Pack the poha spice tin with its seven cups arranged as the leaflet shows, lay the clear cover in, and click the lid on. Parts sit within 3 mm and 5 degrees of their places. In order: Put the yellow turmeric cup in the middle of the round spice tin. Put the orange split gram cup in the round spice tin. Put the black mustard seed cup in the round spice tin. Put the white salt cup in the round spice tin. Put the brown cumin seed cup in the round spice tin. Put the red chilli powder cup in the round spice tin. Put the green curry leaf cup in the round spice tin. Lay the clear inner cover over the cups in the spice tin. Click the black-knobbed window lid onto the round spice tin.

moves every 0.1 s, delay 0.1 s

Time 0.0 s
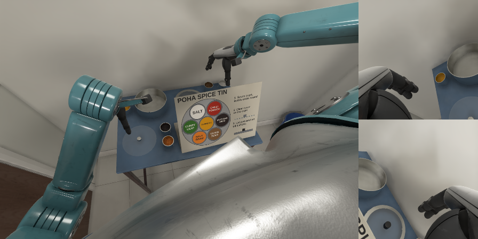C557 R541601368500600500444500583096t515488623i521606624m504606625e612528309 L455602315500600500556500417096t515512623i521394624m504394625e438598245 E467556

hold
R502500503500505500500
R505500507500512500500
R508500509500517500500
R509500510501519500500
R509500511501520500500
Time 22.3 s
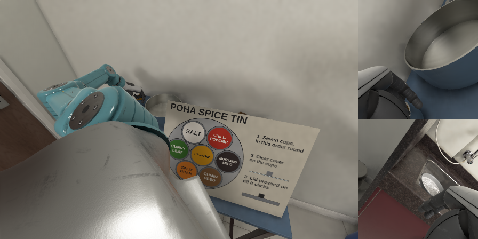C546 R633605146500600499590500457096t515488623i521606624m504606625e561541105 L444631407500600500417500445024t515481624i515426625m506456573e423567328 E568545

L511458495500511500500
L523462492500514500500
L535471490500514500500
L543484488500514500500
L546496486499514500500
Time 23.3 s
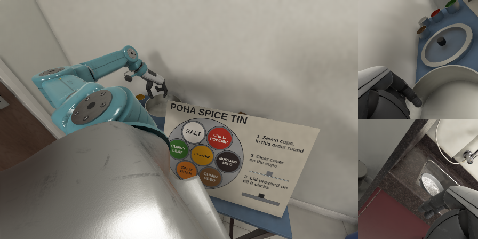C546 R633605146500600499590500457096t515488623i521606624m504606625e561541105 L477614397500600501401500485029t515483624i515423625m506456574e424559332 E568545

L506501498500502499500
hold
L499500500
hold
hold
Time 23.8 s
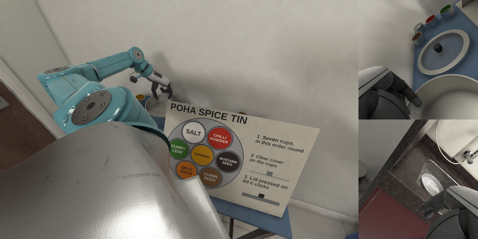C546 R633605146500600500590500457096t515488623i521606624m504606625e561541105 L482614396501600500401501490029t515483624i515423625m506456574e425559334 E568545

L490502507500494500500t500503500i500497500
L479505513500488501500t500509500i500491500
L472507518500484500500t500512500i500488500
L469507521500482500500t500510500
L467508522500481500500
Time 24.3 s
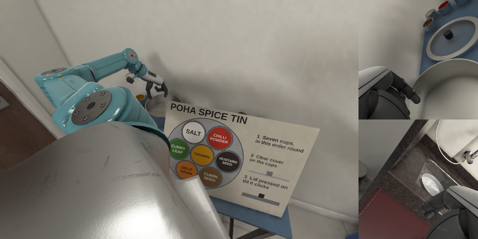C546 R633605146500600500590500457096t515488623i521606624m504606625e561541105 L473616402501600500404501472042t515492624i515413625m506456574e424559332 E568545

L467509522500481500500
L467510522500481500500
L468510522500481501500
L468511522501481501500
L469511522501481501500
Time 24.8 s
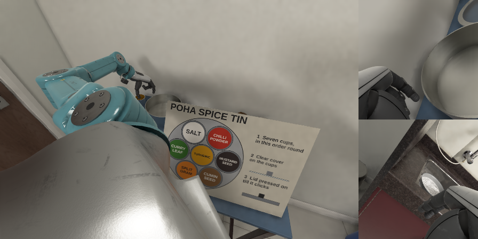C546 R633605146500600500590500457096t515488623i521606624m504606625e561541105 L457621412500600499417500444047t515496624i515411625m506456574e424560332 E568545

L473511519500483500500
L478509515500487500500
L487505509501492501500
L496501503501497501500
L500500500
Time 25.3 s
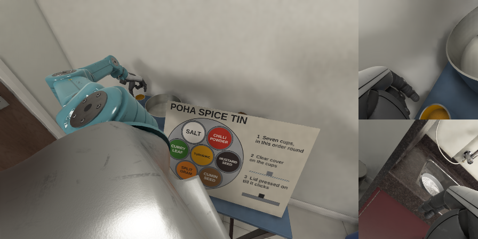C546 R633605146500600499590500457096t515488623i521606624m504606625e561541105 L444625421500600500435500424047t515496624i515411625m506456574e427562335 E568545

hold
hold
L500508500
L500516500
L500518501
L500515501
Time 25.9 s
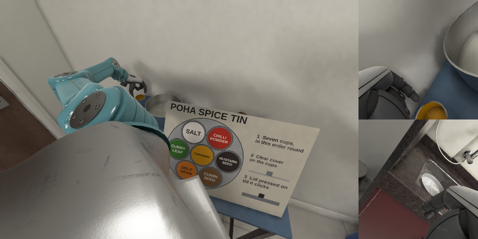C546 R633605146500600500590500457096t515488623i521606624m504606625e561541105 L444629421500600500435500424047t515496624i515411625m506456574e428564335 E568545

L500509500
hold
hold
hold
Lt500494500i500506500
Lt500489500i500512500
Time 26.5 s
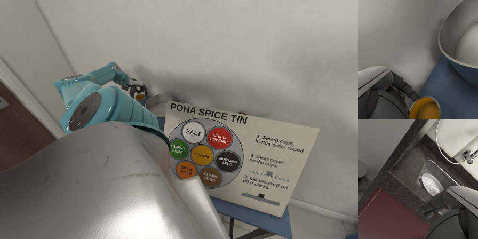C546 R633605146500600500590500457096t515488623i521606624m504606625e561541105 L444633421500600500435500424047t515496624i515411625m506456574e430566336 E568545

Lt500498500i500502500
Lt500494500i500505500m500500499
Lt501492500i501507500m500500497
Lt501489499i501511499
Lt501489499i501510499m500500497
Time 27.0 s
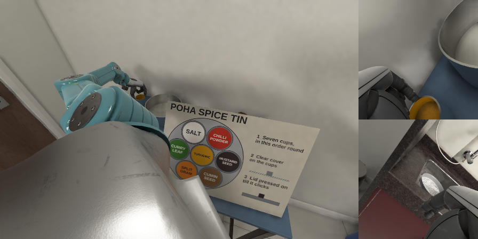C546 R633605146500600500590500457096t515488623i521606624m504606625e561541105 L444633421500600500435500424036t515489625i515418625m506456573e430566336 E568545

Lt500489499i500511499m500500497
L501494500m500500497
L502484499500501500500m500500497
L505474497500506500500t501489499m500500497
L510466494500512500500
L517465489500516500500m500500497
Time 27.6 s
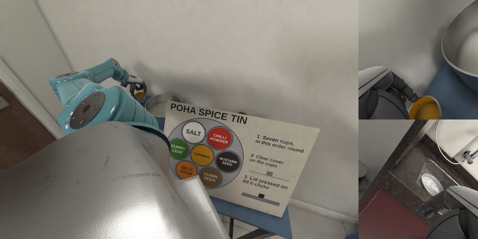C546 R633605146500600499590500457096t515488623i521606624m504606625e561541105 L445628421500600500434500425035t515488624i515419625m506456568e428563335 E568545

L524469484500518500500
L529476481499518499500m500500497
L532483478499518499500
L535490477500518500500
L536495476500518500500m500499499
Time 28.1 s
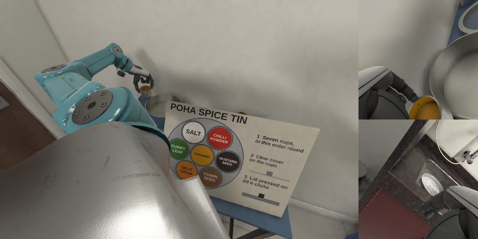C546 R633605146500600499590499457096t515488623i521606624m504606625e561541105 L456613414500600500415500447035t515488624i515419625m506456564e425558333 E568545

L536500475499518499500
L535504475499518499500
L533505477499517500500
L528506481500514500500
L519505487500510499500
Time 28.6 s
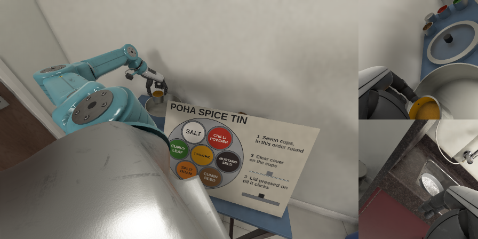C546 R633605146500600499590500457096t515488623i521606624m504606625e561541105 L477612400500600500402500481035t515488624i515419625m506455563e425558333 E568545

L508503493
hold
hold
hold
L499511501
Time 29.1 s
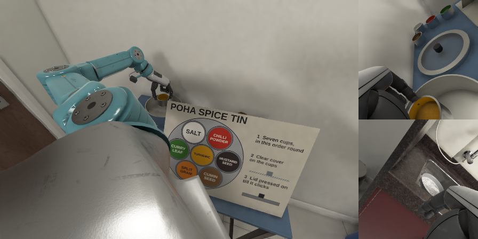C546 R633605146500600500590500457096t515488623i521606624m504606625e561541105 L482614396501600500401501490035t515488624i515419625m506455563e425558334 E568545

L499523501t499490499
L499527501
L500525500
L500522500
L500521500
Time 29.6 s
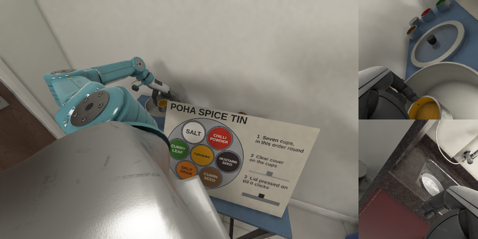C546 R633605146500600499590500457096t515488623i521606624m504606625e561541105 L481625396501600500401501490035t514488624i515419625m506455563e427561335 E568545

L500517500
L500512500
hold
L500501500
hold
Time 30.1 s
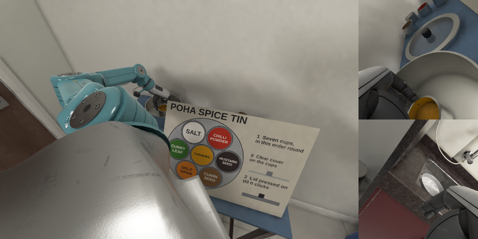C546 R633605146500600499590500457096t515488623i521606624m504606625e561541105 L481632396501600500401501489035t514488624i515419625m506455563e428564335 E568545

hold
L501499499500500501500
L502499499t501489499
L501500499
hold
hold
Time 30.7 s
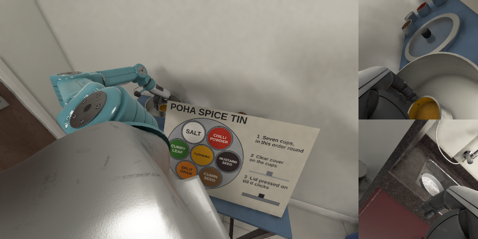C546 R633605146500600499590500457096t515488623i521606624m504606625e561541105 L482632396500600500401500490035t514488624i515419625m506455563e428563336 E568545

L500500500
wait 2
Lt501495500i501505500
Lt499500500i500501500
Lt500501500i500499500
Lt500502500i500498500
Lt500502500i500498500
L500498500t500502500i500498500
L500487500i500498500
L500475498500501500500t501501500m500501505
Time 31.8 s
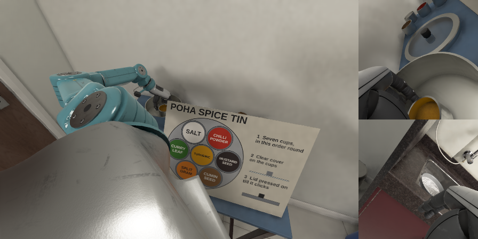C546 R633605146500600500590500457096t515488623i521606624m504606625e561541105 L482631396500600500401500489040t514491624i515416625m506455563e428563335 E568545

L499469491500505500500m500502507
L497469484500510500500m500501509
L495479476500515500500e490499489
L494490471499518500500m500499505
L494497468499519500500
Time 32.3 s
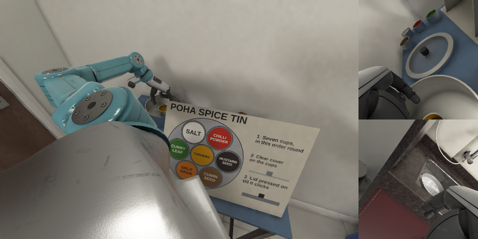C546 R634605146500600499590500457096t515488623i521606624m504606625e561542105 L480618390500600501400500503040t515492624i515415625m506457571e424560332 E568545

L494501467499519500500m500500502
L494503468500519500500
L494505468500519500500
L494506468499519500500
L495506468499518500500
